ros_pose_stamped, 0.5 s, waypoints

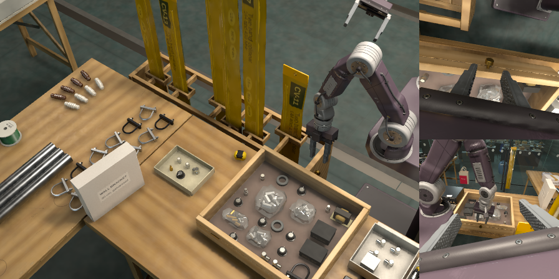R 354 -66 511, -10 95 -30, 94 18 27, 110. L 285 277 154, -13 21 -97, -99 1 14, 46. Camera -222 1411 1763, 44 -46 -77, -78 -63 -7
right_pose: {position: {x: 0.3535, y: -0.0655, z: 0.5106}, orientation: {x: -0.448, y: -0.669, z: -0.457, w: 0.379}}
right_gripper: {position: 0.1100}
left_pose: {position: {x: 0.2851, y: 0.2775, z: 0.1540}, orientation: {x: -0.691, y: 0.711, z: 0.123, w: 0.026}}
left_gripper: {position: 0.0460}

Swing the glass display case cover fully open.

right_pose: {position: {x: 0.3536, y: -0.0654, z: 0.5105}, orientation: {x: -0.447, y: -0.669, z: -0.457, w: 0.378}}
left_pose: {position: {x: 0.2721, y: 0.2931, z: 0.0769}, orientation: {x: -0.692, y: 0.711, z: 0.123, w: 0.025}}
